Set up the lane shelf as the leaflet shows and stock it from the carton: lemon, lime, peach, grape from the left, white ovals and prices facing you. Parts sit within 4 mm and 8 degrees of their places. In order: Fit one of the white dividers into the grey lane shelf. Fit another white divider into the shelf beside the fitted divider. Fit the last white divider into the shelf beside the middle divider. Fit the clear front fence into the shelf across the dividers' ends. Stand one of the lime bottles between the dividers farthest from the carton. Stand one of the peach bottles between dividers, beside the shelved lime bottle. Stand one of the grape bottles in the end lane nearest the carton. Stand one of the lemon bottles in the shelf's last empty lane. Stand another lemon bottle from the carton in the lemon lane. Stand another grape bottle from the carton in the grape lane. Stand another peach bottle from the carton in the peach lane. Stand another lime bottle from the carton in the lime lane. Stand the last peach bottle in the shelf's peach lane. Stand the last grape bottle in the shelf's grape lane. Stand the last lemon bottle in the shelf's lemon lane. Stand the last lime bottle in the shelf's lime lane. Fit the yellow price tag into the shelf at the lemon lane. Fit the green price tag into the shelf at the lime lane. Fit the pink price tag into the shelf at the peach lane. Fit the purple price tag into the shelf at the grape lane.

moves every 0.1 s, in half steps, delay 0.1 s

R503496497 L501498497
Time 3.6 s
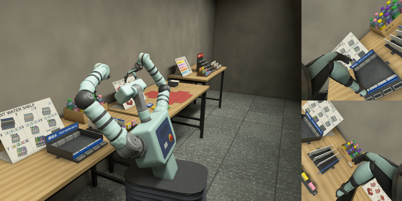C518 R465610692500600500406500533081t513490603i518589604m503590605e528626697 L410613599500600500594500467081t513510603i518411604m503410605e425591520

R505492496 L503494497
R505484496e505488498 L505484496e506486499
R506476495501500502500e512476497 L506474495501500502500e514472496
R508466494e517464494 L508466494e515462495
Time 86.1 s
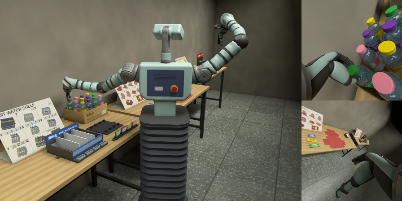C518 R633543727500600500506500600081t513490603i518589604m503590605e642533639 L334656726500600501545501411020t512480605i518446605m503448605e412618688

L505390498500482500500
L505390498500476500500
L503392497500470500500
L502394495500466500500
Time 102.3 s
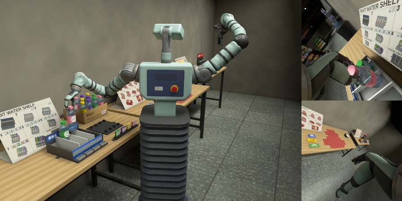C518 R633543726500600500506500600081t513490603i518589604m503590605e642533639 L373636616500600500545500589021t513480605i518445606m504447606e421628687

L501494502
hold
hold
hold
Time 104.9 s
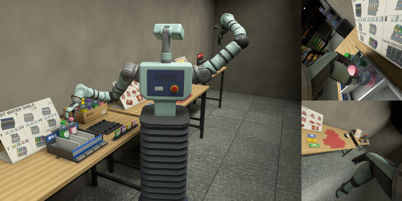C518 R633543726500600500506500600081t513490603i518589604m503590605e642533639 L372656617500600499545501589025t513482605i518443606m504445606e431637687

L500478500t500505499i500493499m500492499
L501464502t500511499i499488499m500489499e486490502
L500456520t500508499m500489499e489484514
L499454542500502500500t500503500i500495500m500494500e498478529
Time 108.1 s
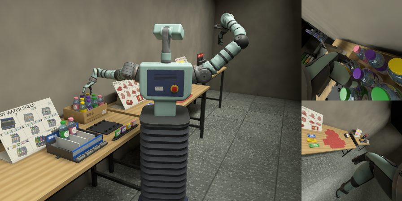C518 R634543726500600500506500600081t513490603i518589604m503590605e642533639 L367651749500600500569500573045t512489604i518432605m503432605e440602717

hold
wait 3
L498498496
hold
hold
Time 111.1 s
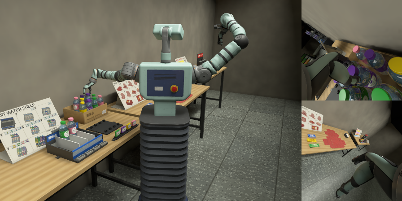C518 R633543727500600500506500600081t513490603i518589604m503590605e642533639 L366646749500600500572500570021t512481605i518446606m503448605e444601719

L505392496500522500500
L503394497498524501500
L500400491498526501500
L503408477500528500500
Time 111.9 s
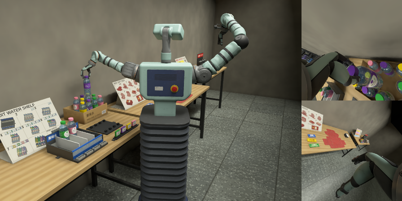C518 R634543727500600500506500600081t513490603i518589604m503590605e642533639 L368613739499600500593501538021t512481604i518447606m503448605e456597723

L511496405499526498500
L510496401499528498500
L512498400497528499500
L512496402497526499500
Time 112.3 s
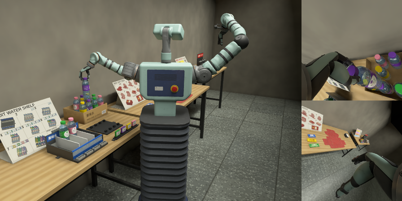C518 R634543726500600500506500600081t513490603i518589604m503590605e642533639 L370613718499600501599501517021t512481604i518447606m503448605e458603722

L510496401497526499500
L511496403499526498500
L512502402499528498500
L510510401497528499500
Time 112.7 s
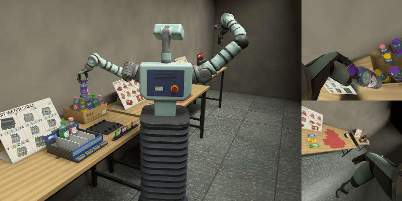C518 R634543726500600500506500600081t513490603i518589604m503590605e642533639 L373613697499600500600501496021t512481604i518447606m503448605e453603721

L510516401497526499500e444492488
L512518402500526500500e433486484
L512518402500526500500
L511518403499526498500
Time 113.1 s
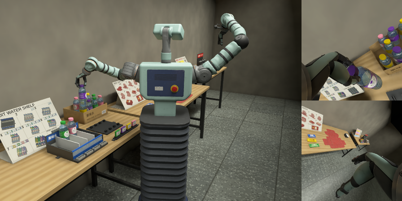C518 R634543726500600500506500600081t513490603i518589604m503590605e642533639 L376618675498600500597502475021t512480604i518447606m503448605e438599718

L511516403499528498500
L511516403499528498500
L512516402499526498500
L512516400497526499500
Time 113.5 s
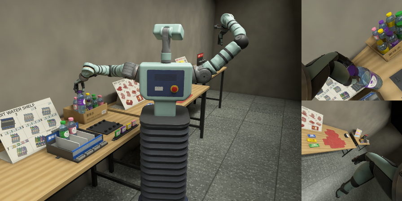C518 R633543726500600500506500600081t513490603i518589604m503590605e642533639 L378623654499600500589501455021t512480604i518447606m503448605e416589706

L511516409497528499500
L511514423500528500500e434460418
L507518439500526500500t501492499i500507498m500501500e451466428
L507528457497526499500e468482444
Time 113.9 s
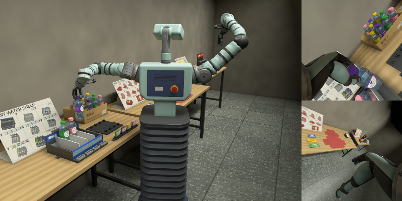C518 R633543726500600500506500600081t513490603i518589604m503590605e642533639 L380628635499600501578502437021t512480604i518447606m503448605e401581687

L505526473497524499500e480492465
L504516489497520499500e489496476
L502510499497516499500e496496491
L501510502498510501500
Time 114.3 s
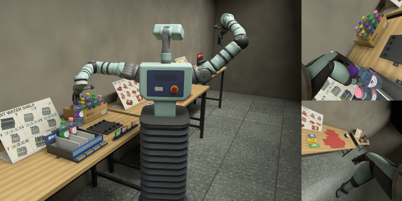C518 R633543726500600500506500600081t513490603i518589604m503590605e642533639 L381634630499600500566501425021t512480605i518447606m503448605e398579681

L503508501500506500500
hold
hold
hold
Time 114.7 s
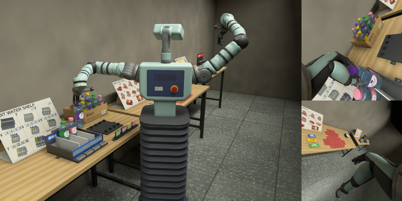C518 R633543726500600500506500600081t513490603i518589604m503590605e642533639 L381636631499600500562500422021t512480605i518447606m503448605e398580681

hold
hold
hold
L503494501
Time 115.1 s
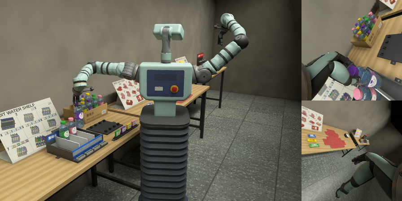C518 R633543726500600500506500600081t513490603i518589604m503590605e642533639 L381636631499600500563500422021t512480605i518447606m503448605e398580681

L503494503
L503494501
hold
hold
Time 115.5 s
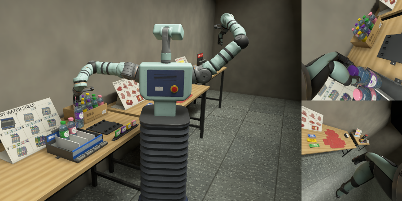C518 R633543726500600500506500600081t513490603i518589604m503590605e642533639 L381636631499600500563500422021t512480605i518447606m503448605e398580681

hold
L500502504
L497510508501500502500e502496504
L496516506e501498502
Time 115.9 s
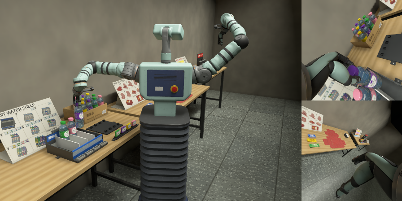C518 R633543726500600500506500600081t513490603i518589604m503590605e642533639 L381637632499600500563500422021t512480605i518447606m503448605e398580681

L498520501e499508498
L497522497e498510495
L498524495
L500536496
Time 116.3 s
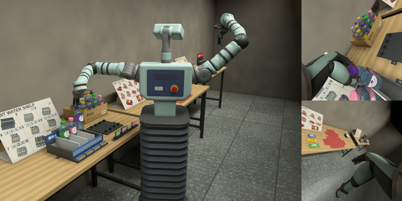C518 R633543726500600500506500600081t513490603i518589604m503590605e642533639 L379643632499600501562501422021t512480605i518447606m503448605e397582680

L500546500500498500500e492484482
L499544503e485418454
L501536502e487410442
L504522500e493444457
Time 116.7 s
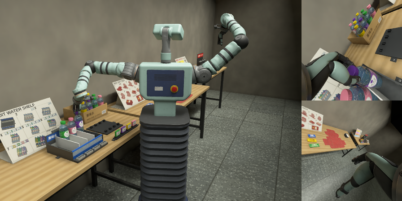C518 R633543726500600500506500600081t513490603i518589604m503590605e642533639 L379653632499600501563502423021t512480605i518447606m503448605e395571671

L502510499e497478475
Le499492494
hold
hold
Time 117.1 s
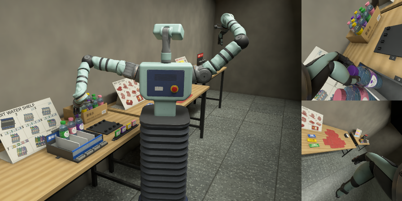C518 R634543726500600500506500600081t513490603i518589604m503590605e642533639 L379656632499600501563501422021t513480605i518447606m503448605e395568668

hold
hold
hold
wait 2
Lt501496499i500503499e500492496
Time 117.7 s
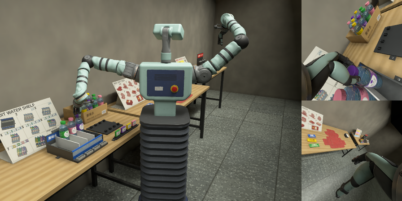C518 R633543726500600500506500600081t513490603i518589604m503590605e642533639 L379656632499600501563501422021t512480605i518447606m503448605e395568668

L502494499t500499500i500501500m500501500
Lt500501500i500499500m500499500
L502494499t500502500i500498500m500498500
L500492500t500502500i500498500m500497500
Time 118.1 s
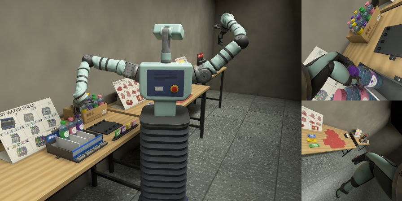C518 R633543726500600500506500600081t513490603i518589604m503590605e642533639 L379656632499600501563501422023t512482605i518446606m503447606e395567667

L500490500t500503500i500497500m500496500
L501476502500502500500t500507499i499489499m500489499
L502462504t500510499i499485498m500487499
L498456525500508500500t500506500i499489499m500490500
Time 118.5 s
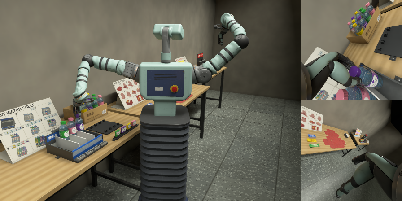C518 R633543726500600500506500600081t513490603i518589604m503590605e642533639 L379654632499600500563501422031t512485605i518441606m503442605e395567669

L493454552500516500500t500501500i500496500
L486468579500524500500t500498500
L484484600500530500500i500502500
L484494609502532499500
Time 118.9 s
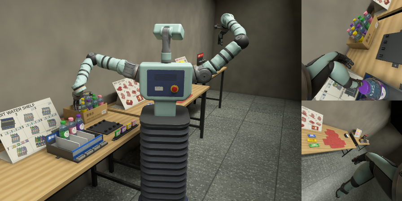C518 R634543726500600500506500600081t513490603i518589604m503590605e642533639 L377645646499600500551500414046t512490604i518431605m503432605e402565686

L482498609502532499500i500501500
L483498607500534500500
L482496605503532501500
L482496605503532501500
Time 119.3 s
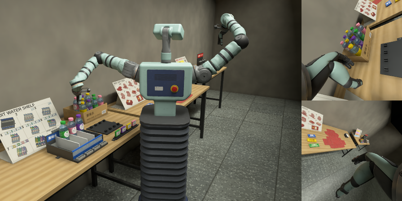C518 R633543726500600500506500600081t513490603i518589604m503590605e642533639 L373645670500600499528499404045t512490604i518432605m503432605e412565700

L483498607500532500500
L483500607500534500500
L484500604503534501500
L484508595503532501500
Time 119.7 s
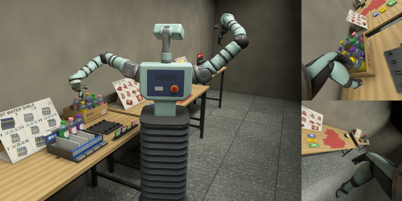C518 R634543726500600500506500600081t513490603i518589604m503590605e642533639 L368645694500600499502499400045t512490604i518432605m503432605e419568707

L486516579500530500500
L491524548500528500500
L494526520503524501500
L498516505503514501500
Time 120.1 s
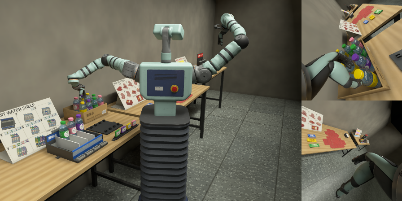C518 R634543727500600500506500600081t513490603i518589604m503590605e642533639 L366650709501600499479499402045t512490604i518432605m503432605e418574707

hold
hold
hold
L501498497
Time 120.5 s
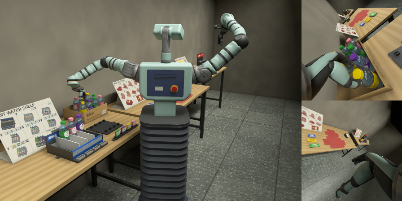C518 R633543726500600500506500600081t513490603i518589604m503590605e642533639 L366651710500600500476500403045t512490604i518432605m503432605e418575707

hold
hold
hold
L498496496
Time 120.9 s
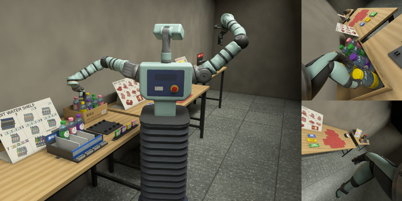C518 R633543726500600500506500600081t513490603i518589604m503590605e642533639 L366652710500600500476500403045t512490604i518432605m503432605e418575707

L498496495
hold
hold
hold
L501518497t500495500i500505500m500505500
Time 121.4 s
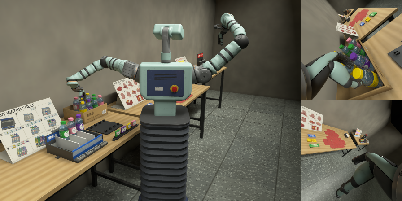C518 R634543726500600500506500600081t513490603i518589604m503590605e642533639 L365652709500600500476500403045t512490604i518432605m503432605e417575707

L498536496501498502500
L498528496t500495500i500505500m500505500
L501514497t500496500i500505500m500505500
Lt500496500i500505500m500505500
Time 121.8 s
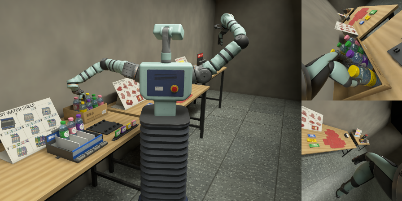C518 R633543726500600500506500600081t513490603i518589604m503590605e642533639 L365658709500600500477500403035t513485604i518437605m503437605e417580707

L501498497t500496500i500505500m500505500
Lt500496500i500505500m500505500
Lt500496500i500505500m500505500
Lt500496500i500505500m500505500
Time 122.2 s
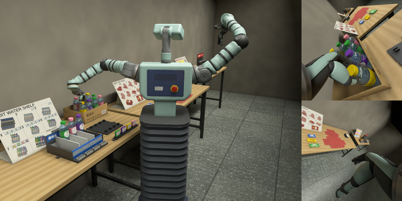C518 R634543726500600500506500600081t513490603i518589604m503590605e642533639 L365658709499600500477500403025t513481604i518443605m503444605e417580707

Lt500501500i500499500m500505500
Li500499500m500506500
Lt500496499i500503499m500501499
Lt501491499i500506499m501502499
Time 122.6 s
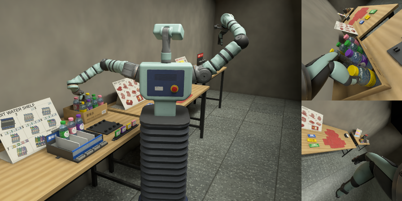C518 R634543726500600500506500600081t513490603i518589604m503590605e642533639 L365658709499600500477500403024t513482605i518443606m503447606e417580707

Lt500492499m501501499
L499494498t500495499i500504499
L501484497m500503499
L501468497
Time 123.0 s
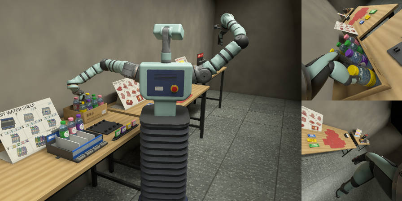C518 R633543726500600500506500600081t513490603i518589604m503590605e642533639 L365658709500600500477500403022t513480605i518445605m504447606e417579707

L501436497500494500500t500494499
L504402498500486500500
L505390498500480500500t501493499i499504499
L503394497500472500500
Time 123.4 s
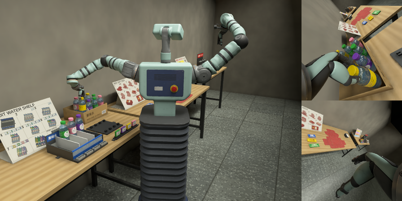C518 R633543727500600500506500600081t513490603i518589604m503590605e642533639 L365642709499600500484500401022t513480605i518445605m503447606e421566709

L501428484499466498500
L499462470501462497500i500505499
L497478455502460499500
L495478441500460500500
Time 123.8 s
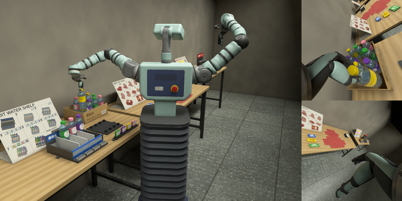C518 R634543727500600500506500600081t513490603i518589604m503590605e642533639 L365629705500600500511500401021t513480605i518445605m503447606e425558709

L495478426500460500500
L497476411500460500500
L496474405498460501500
L497474407498460501500
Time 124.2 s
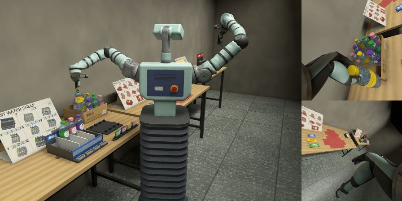C518 R633543726500600500506500600081t513490603i518589604m503590605e642533639 L364625688500600500541500409021t513480605i518445605m503447606e422555706

L495476408500460500500
L495476408499460498500
L495474408499460498500
L495472408500460500500
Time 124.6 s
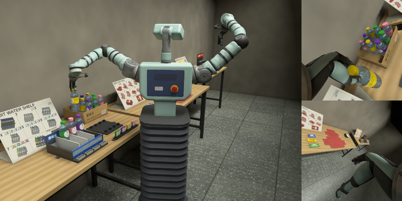C518 R633543726500600500506500600081t513490603i518589604m503590605e642533639 L363621668500600500567500426021t513480605i518445605m503447606e417553700

L494472406498460501500
L494472406498460501500
L495472408500460500500
L497472407500460500500
